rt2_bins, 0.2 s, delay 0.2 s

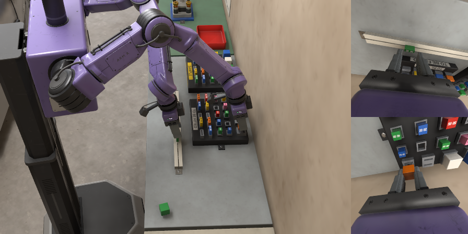R 623 -187 938, 25 -5 -97, 18 98 0, 27. L 389 -154 925, 22 -4 -97, 18 98 0, 39. Base. Camera 176 -1152 1987, 15 70 -70, 98 -21 -1

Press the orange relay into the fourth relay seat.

0 128 128 119 128 128 128 209 128 128 128 128 128 128 150 128 128 128
